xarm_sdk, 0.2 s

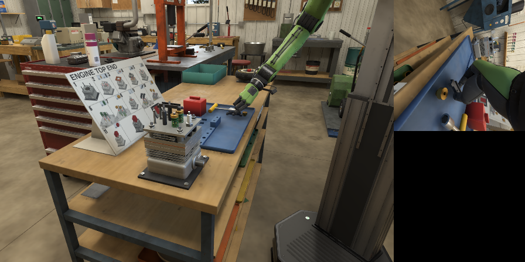R 259 -439 850, 38 -49 -78, 79 61 0, 6, tips 15 32 124, 15 62 125, 7 45 63, -10 42 56. Base. Camera 969 365 1240, -48 -77 -42, -85 53 -1
arm.set_servo_cartesian([259.0, -439.3, 849.8, -179.8, 38.6, 127.9])
arm.set_gripper_position(51)
arm.move_thumb(15.1, 32.5, 124.4)
arm.move_index(15.4, 61.5, 125.3)
arm.move_middle(6.8, 44.8, 62.9)
arm.move_ring(-10.0, 42.5, 55.7)
base.move(0.0, 0.0, 0.0)

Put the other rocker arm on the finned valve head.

arm.set_servo_cartesian([258.8, -439.6, 864.4, -179.8, 37.8, 129.2])
arm.set_gripper_position(0)
arm.move_thumb(16.0, 44.8, 120.8)
arm.move_index(17.3, 49.0, 121.4)
arm.move_middle(6.7, 45.2, 62.2)
arm.move_ring(-9.9, 42.3, 55.8)
